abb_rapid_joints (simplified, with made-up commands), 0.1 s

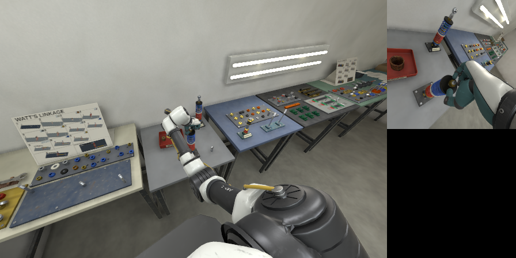R joints 34 2 78 -31 -93 58, 556 -337 247, -1 0 -100, 42 -91 -1, 17, tips 17 25 106, 17 71 107, 7 44 69, -10 41 60, -22 40 55. Torso joints 437. Base. Head -32 43. Camera 64 -47 806, 62 -39 -68, -53 -85 0
MoveAbsJ [33.7,1.9,77.6,-31.3,-93.3,57.6], v10, fine, tool0;
g_MoveTo 17.1;
Set_thumb [17.0,25.3,106.3];
Set_index [16.9,70.5,107.1];
Set_middle [6.7,44.3,68.7];
Set_ring [-9.9,41.2,60.2];
Set_little [-21.9,40.1,55.0];
Set_torso [437.4];
Set_base [0.0,0.0,0.0];
Set_head [-32.1,42.9];

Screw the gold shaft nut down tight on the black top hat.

MoveAbsJ [28.2,7.0,88.5,-14.8,-86.2,32.9], v800, fine, tool0;
g_MoveTo 15.5;
Set_thumb [17.0,25.8,106.0];
Set_index [17.1,68.0,107.3];
Set_middle [5.7,44.1,72.7];
Set_ring [-10.0,40.2,64.8];
Set_little [-21.0,39.4,58.3];
Set_base [-0.3,-0.1,0.0];
Set_head [-32.0,42.9];
